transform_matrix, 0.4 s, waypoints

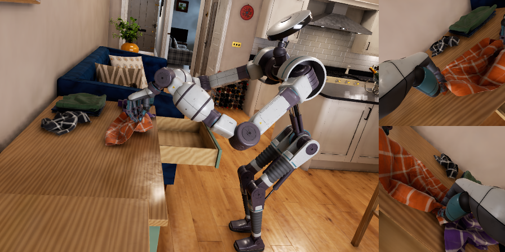R 854 -53 886, 0 1 -100, 98 19 0, 0, tips 21 50 152, 25 69 153, 5 65 155. L 892 240 959, -1 0 -100, -97 25 1, 0, tips 21 -46 153, 30 -63 155, 4 -59 153. Base. Camera 911 1529 1436, -20 -91 -35, -98 15 15
right matrix: -0.195 0.981 -0.002 0.854 0.981 0.195 0.010 -0.053 0.010 0.000 -1.000 0.886; gripper: 0.000; thumb: 0.021 0.050 0.152; index: 0.025 0.069 0.153; middle: 0.005 0.065 0.155
left matrix: -0.248 -0.969 -0.010 0.892 -0.969 0.248 -0.001 0.240 0.004 0.009 -1.000 0.959; gripper: 0.000; thumb: 0.021 -0.046 0.153; index: 0.030 -0.063 0.155; middle: 0.004 -0.059 0.153
base: 0.000 0.000 0.000

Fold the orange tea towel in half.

right matrix: -0.194 0.981 -0.004 0.854 0.981 0.194 0.009 -0.053 0.010 -0.002 -1.000 0.891; thumb: 0.026 0.083 0.136; index: 0.029 0.048 0.144; middle: 0.007 0.052 0.148
left matrix: -0.249 -0.969 -0.011 0.892 -0.969 0.249 -0.001 0.241 0.004 0.010 -1.000 0.961; thumb: 0.027 -0.084 0.136; index: 0.028 -0.036 0.141; middle: 0.008 -0.048 0.147
